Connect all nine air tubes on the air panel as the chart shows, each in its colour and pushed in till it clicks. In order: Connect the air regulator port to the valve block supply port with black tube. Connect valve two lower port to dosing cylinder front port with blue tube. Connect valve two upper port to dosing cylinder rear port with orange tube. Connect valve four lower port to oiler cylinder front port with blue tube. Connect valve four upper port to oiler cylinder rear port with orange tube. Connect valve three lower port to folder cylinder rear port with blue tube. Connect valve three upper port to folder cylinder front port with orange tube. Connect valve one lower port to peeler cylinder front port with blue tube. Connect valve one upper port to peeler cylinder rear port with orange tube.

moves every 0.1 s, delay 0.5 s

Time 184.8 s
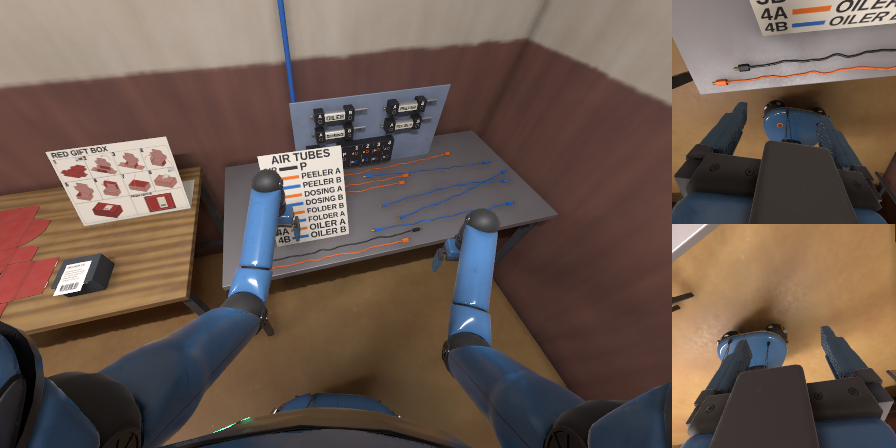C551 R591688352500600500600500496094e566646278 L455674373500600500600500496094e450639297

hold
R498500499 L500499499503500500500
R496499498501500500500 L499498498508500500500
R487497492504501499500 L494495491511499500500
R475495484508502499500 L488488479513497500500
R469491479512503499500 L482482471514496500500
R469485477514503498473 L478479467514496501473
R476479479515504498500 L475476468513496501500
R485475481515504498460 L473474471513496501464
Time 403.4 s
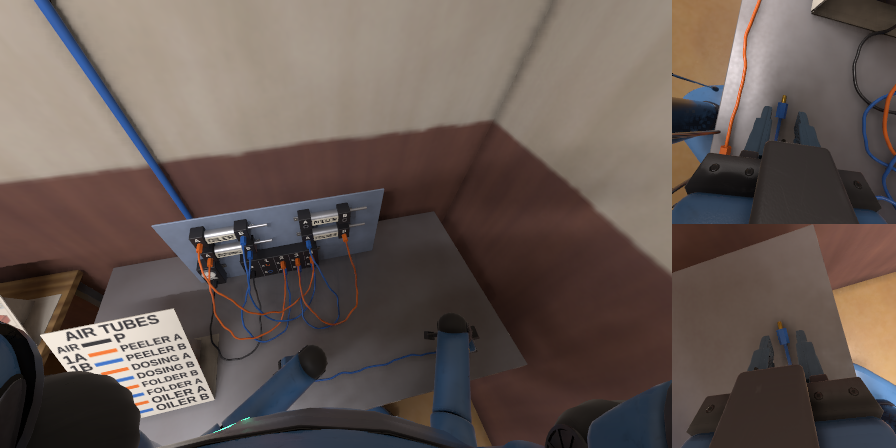C551 R607730308553584507513500401032e551655232 L455730276448585487475500597032e431653231

R501506500 L499507500
R500502500 L500502500
hold
R500500500500500500468 L500499500500500500468
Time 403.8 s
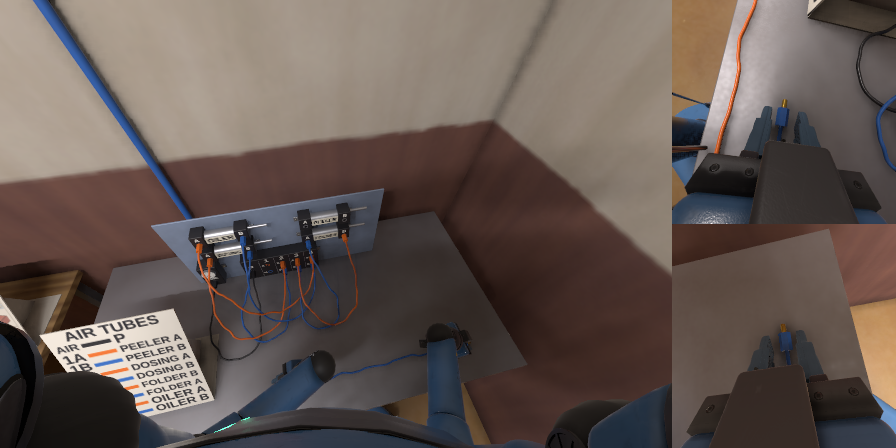C551 R608738309562577514521500402032e551655233 L453738275437577486479500598032e436655236

L500500500
hold
hold
hold
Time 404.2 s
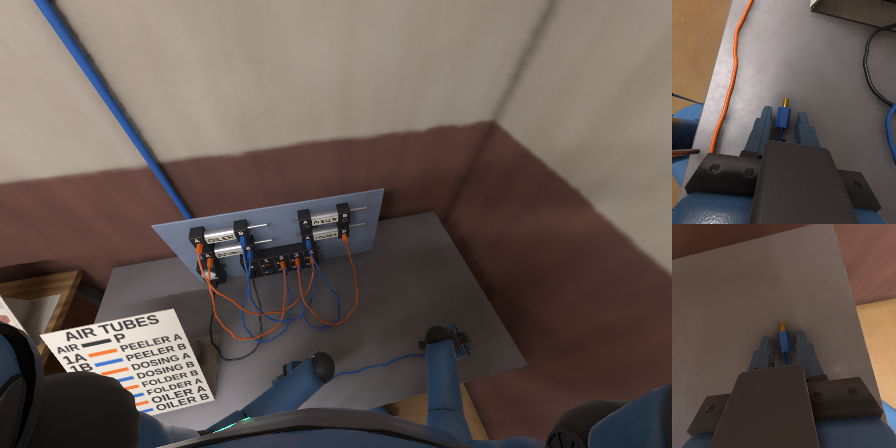C551 R609741309562577514521500402032e552656235 L452741275437577486478500598032e438655238

hold
hold
hold
R500488500500499500500 L500488500
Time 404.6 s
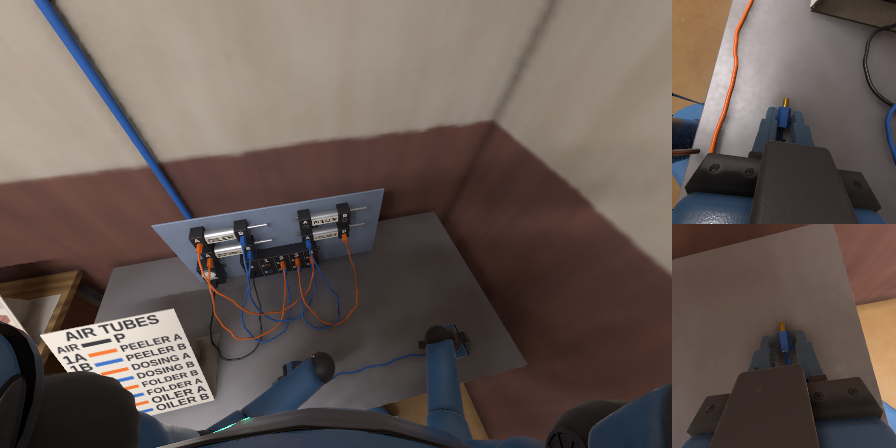C551 R609741309562577514521500402024e552656235 L452741275437577486478500598017e438655238

R499476500 L499476501500501500500
R495465502500496500500 L498467503499504500500
R491459504500493499500 L496462505499508501500
R488459507500489499500 L495463508500512499500
R486461509500486500500 L495467511501515498500
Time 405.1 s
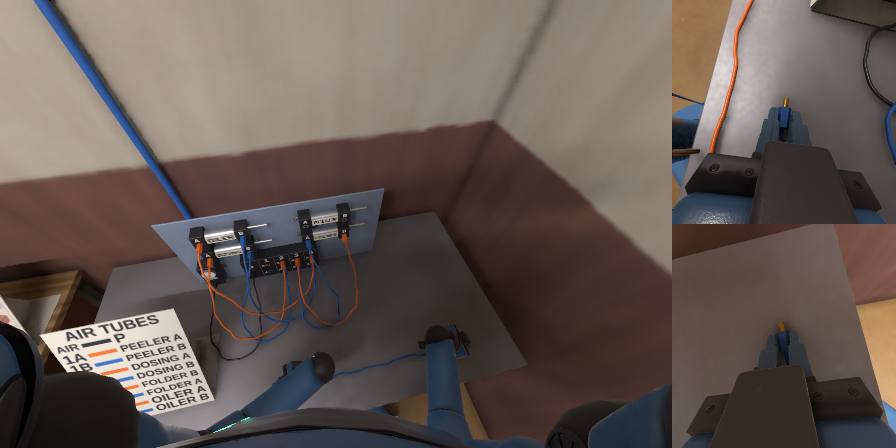C551 R609741309562577514521500402016e552656235 L452740275437577486478500598016e438655238

R483462509500485500500 L494468512502517498500
R481463510500485500500 L494468513502518499500
R477463511500484500500 L495470514500518501500
R473464513500483500500 L496473514499518503500
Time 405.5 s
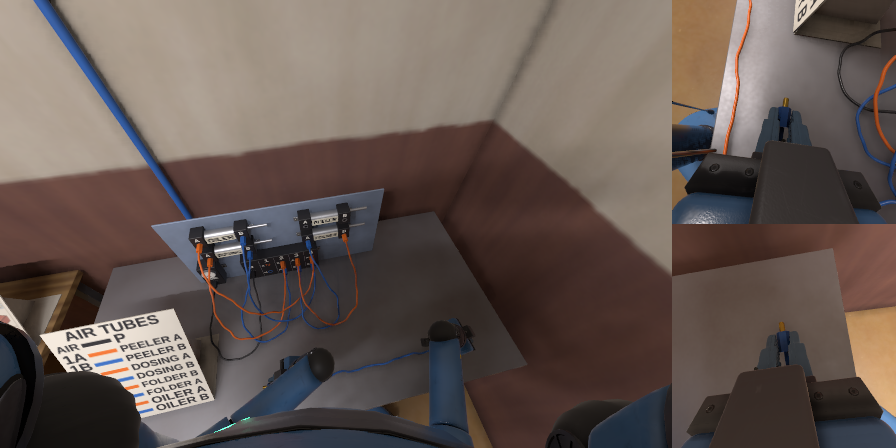C551 R607727310562577518527500404016e550655227 L452727276437577490485501599016e433654233

R469466514500482500500 L496477515498517505500
R465469515500482500500 L497481515497516506500
R461471515500482500500 L498485515496516506500
R459472516500482500500 L499488515495515505500
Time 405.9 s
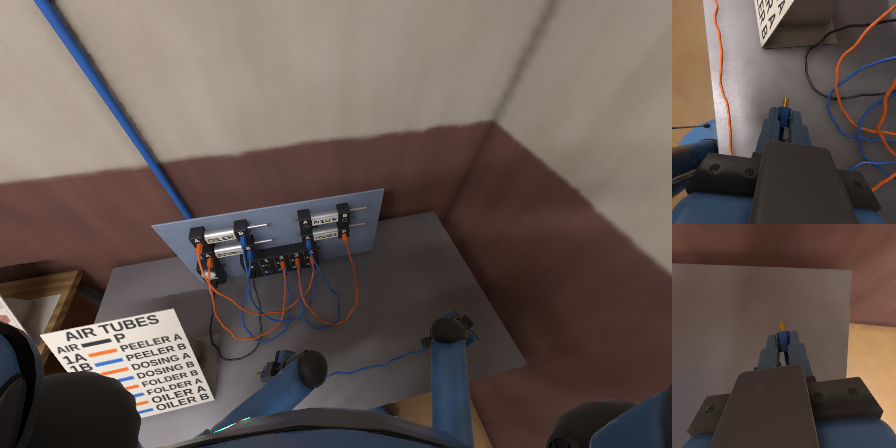C551 R598708314555577533551500414016e549653219 L449711282439579509513499599016e425651227

R457474516500482500500 L500491516496516504500
R455476517500482501500 L501494516498517503500
R453477517500482501500 L501496516498518502500
R452478517500481500500 L502497516498518501500
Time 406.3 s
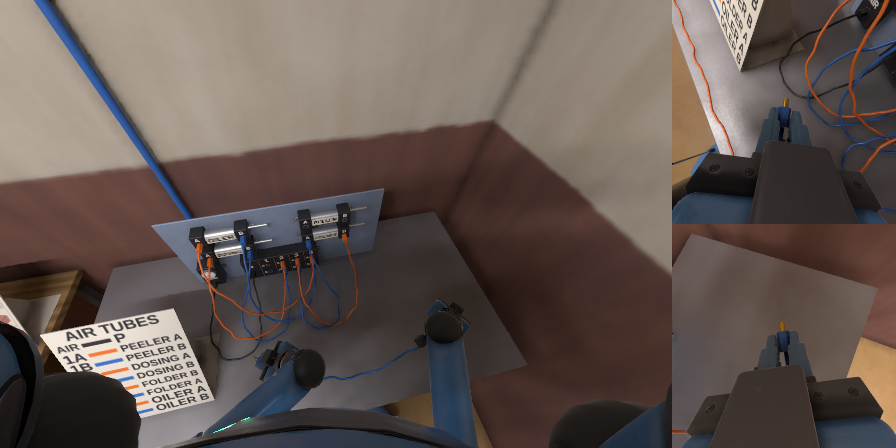C551 R585694320546577545570500428016e551652214 L448702288438576520535504594016e422651226

R452478517500481500500 L503499516498518501500
R451479518500482501500 L503500516498518501500
R451480518500482501500 L503501515498518501500
R451480519500482500500 L504502515498518501500
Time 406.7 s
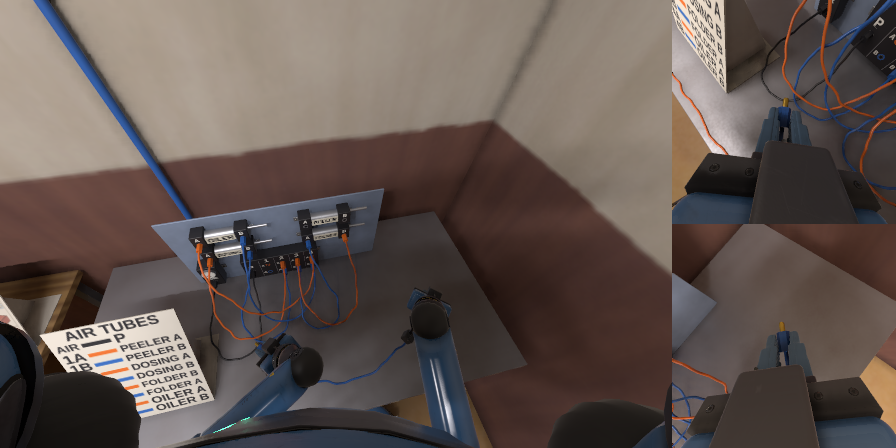C551 R564681327530577557588500453016e556652216 L448698296440573533559512580016e422650225

R451481520500482500500 L504504515498518501500
R452482521500482501500 L505507514498518501500
R457486526500483501500 L507515512498517501500
R464491531500484500500 L508523512499515501500
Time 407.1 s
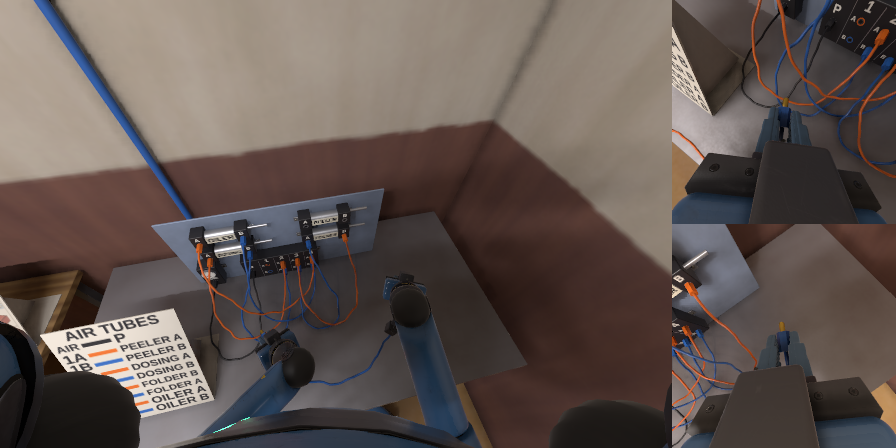C551 R542671335513577563598500480016e558654225 L449698303450574546579516560016e421649221

R476498532500489500500 L505527519499511501500
R489504529500494501500 L501528528499506500500
R496505521 L496520537
R498502514 L492511542500501500500
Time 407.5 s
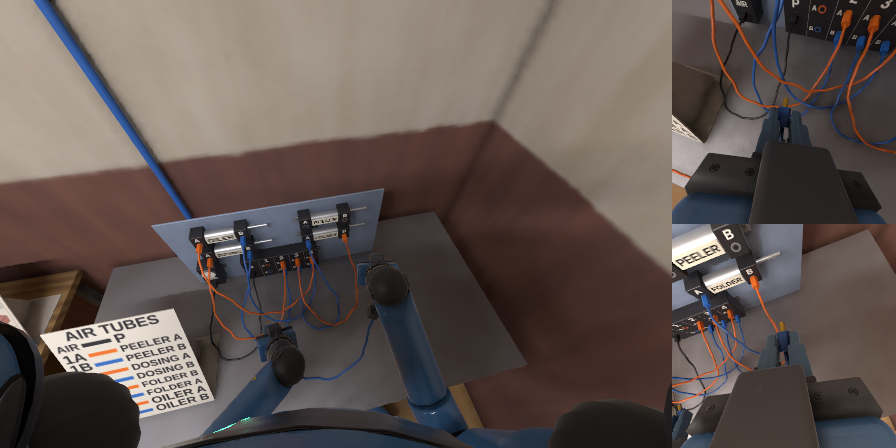C551 R521663344496577564600500507016e554656240 L451701310463574555592520535016e422648216

R497500510500500500500 L489506543
R496501509 L488506543
R496502511 L488508543
R496503513 L488510541
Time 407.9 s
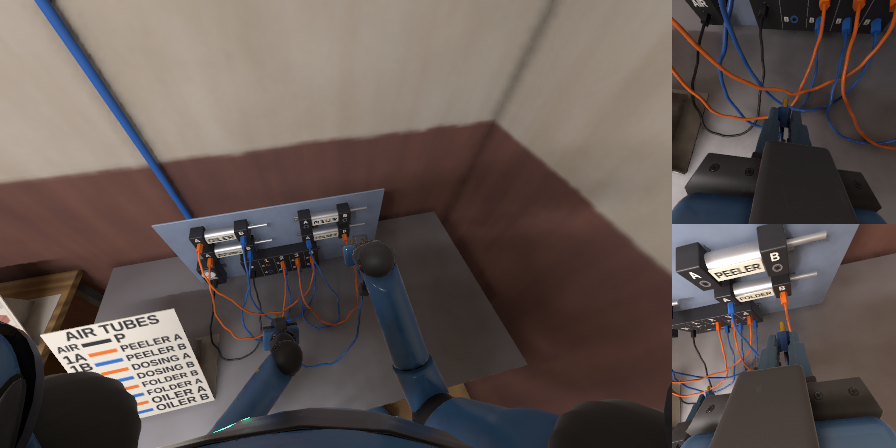C551 R512663357486577563598500522016e548654253 L452713320470575559595521522016e429650217

R496505515 L489516535
R496507517 L490521528
R496508516 L492520520
R497506513 L493516512
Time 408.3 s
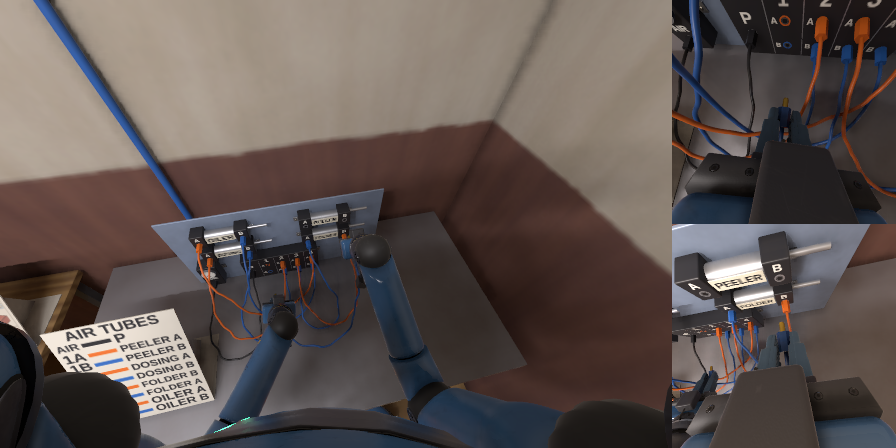C551 R510664362486577563598500522016e546654258 L447716339470575559595521521016e440654228

R499503507 L496509505
R500500501 L499502501
hold
hold
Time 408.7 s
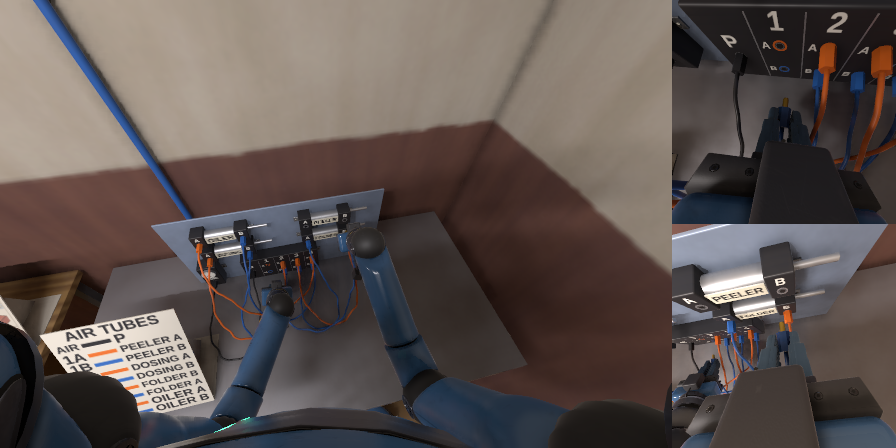C551 R509666368486577563598500522016e544652263 L443723352470575559595521521016e445656243

hold
hold
R500499507 L497499507
R501499514500499500500 L493498513
